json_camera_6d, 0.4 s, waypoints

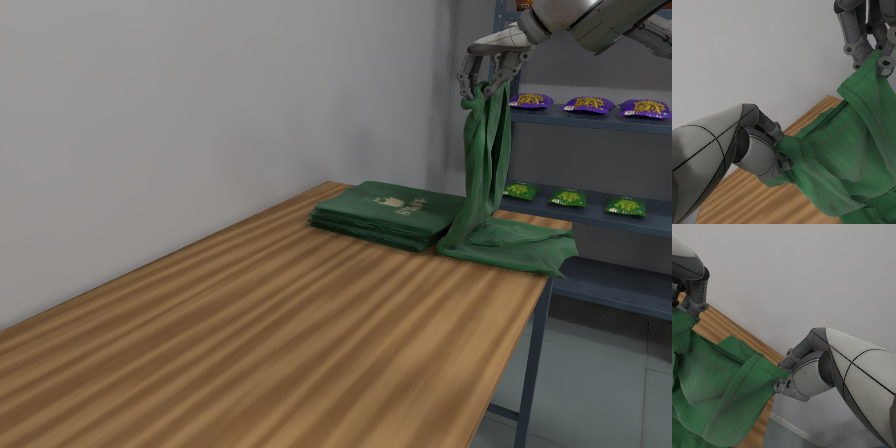R 380 -332 1152, -18 87 45, -84 -38 40, 0, tips 17 44 135, 25 59 136, 7 58 137, -11 52 131. L 284 -250 1017, -17 87 47, 78 41 -48, 1, tips 18 -46 132, 25 -63 135, 6 -64 136, -11 -57 132. Base. Camera 475, 0 -93 -36
{"right": {"position": [0.380, -0.332, 1.152], "rotation": [-0.518, 0.310, -0.797, -0.837, -0.377, 0.397], "gripper": 0.000, "thumb": [0.017, 0.044, 0.135], "index": [0.025, 0.059, 0.136], "middle": [0.007, 0.058, 0.137], "ring": [-0.011, 0.052, 0.131]}, "left": {"position": [0.284, -0.250, 1.017], "rotation": [0.607, -0.285, 0.742, 0.777, 0.409, -0.478], "gripper": 0.001, "thumb": [0.018, -0.046, 0.132], "index": [0.025, -0.063, 0.135], "middle": [0.006, -0.064, 0.136], "ring": [-0.011, -0.057, 0.132]}, "base": [0.000, 0.000, 0.000]}

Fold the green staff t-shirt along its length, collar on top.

{"right": {"position": [0.354, -0.338, 1.158], "rotation": [-0.518, 0.309, -0.798, -0.837, -0.376, 0.398], "gripper": 0.000, "thumb": [0.020, 0.066, 0.126], "index": [0.023, 0.046, 0.131], "middle": [0.006, 0.049, 0.133], "ring": [-0.011, 0.052, 0.131]}, "left": {"position": [0.260, -0.255, 1.023], "rotation": [0.606, -0.286, 0.742, 0.777, 0.411, -0.476], "gripper": 0.000, "thumb": [0.019, -0.061, 0.126], "index": [0.023, -0.052, 0.131], "middle": [0.006, -0.056, 0.133], "ring": [-0.011, -0.057, 0.132]}, "base": [0.000, 0.000, 0.000]}
